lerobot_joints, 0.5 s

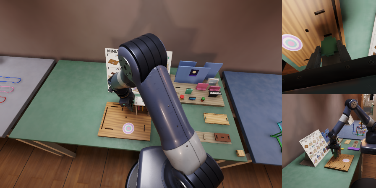R joints -42 53 86 -14 52 141, 409 257 83, 0 -26 -97, 100 0 0, 39. Torso joints 573. Base. Head 5 55. Camera 13 162 787, 57 5 -82, 10 -100 0
{"j1.pos": -41.9, "j2.pos": 52.5, "j3.pos": 86.4, "j4.pos": -13.7, "j5.pos": 52.0, "j6.pos": 141.3, "grip.pos": 35, "t1.pos": 572.6, "forward.pos": 0.0, "left.pos": 0.0, "turn_left.pos": 0.0, "pan.pos": 5.5, "tilt.pos": 55.2}

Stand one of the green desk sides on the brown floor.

{"j1.pos": -41.7, "j2.pos": 52.8, "j3.pos": 86.5, "j4.pos": -13.9, "j5.pos": 51.6, "j6.pos": 141.3, "grip.pos": 1, "t1.pos": 572.7, "forward.pos": 0.0, "left.pos": 0.0, "turn_left.pos": 0.0, "pan.pos": 5.4, "tilt.pos": 55.2}
